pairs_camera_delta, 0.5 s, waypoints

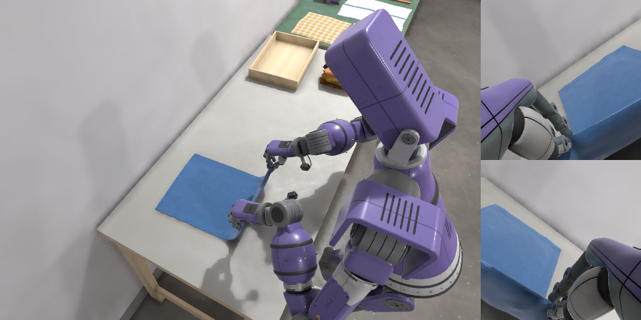R 111 19 1203, -15 56 82, -89 -44 14, 0, tips 16 37 125, 22 52 126, 5 50 126, -12 47 122. L 5 191 1066, -15 56 82, 88 45 -14, 0, tips 17 -45 122, 23 -59 127, 3 -53 124, -12 -48 122. Base. Camera 1091, 0 -63 -78

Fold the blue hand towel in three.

R: position x=-4 y=-1 z=+2 rotation rx=-0.2 ry=+0.6 rz=-0.5 thumb thumb_x=+6 thumb_y=+47 thumb_z=-29 index index_x=-4 index_y=-30 index_z=-16 middle middle_x=+0 middle_y=-14 middle_z=-9 ring ring_x=+0 ring_y=+1 ring_z=+0 | L: position x=-4 y=-1 z=+2 rotation rx=-0.5 ry=+0.6 rz=-0.5 thumb thumb_x=+5 thumb_y=-35 thumb_z=-23 index index_x=-4 index_y=+30 index_z=-15 middle middle_x=+2 middle_y=+12 middle_z=-6 ring ring_x=+0 ring_y=+0 ring_z=+0 | base forward=+0 left=+0 turn_left=+0.0
